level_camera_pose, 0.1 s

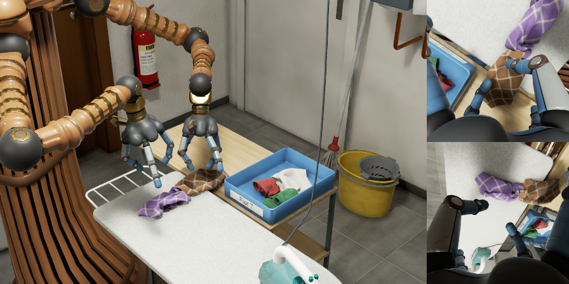R -220 1050 1614, 17 98 5, 96 -18 23, 60, tips 0 -40 179, 146 0 157, 0 40 179, -146 0 157. L -70 1142 1739, -3 93 -37, -87 -21 -45, 50, tips 0 35 179, 139 0 161, 0 -35 179, -140 0 160. Base. Camera 2124, -1 52 86, 100 2 0
R445763653517598505596482523060t500500500i500500500m500500500r500500500 L483786685497593463413479455050t500500500i500500500m500500500r500500500 B500500500

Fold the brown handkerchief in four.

R446771655521597510590477536060 L482787687491594468417475450050i501500499r499499499
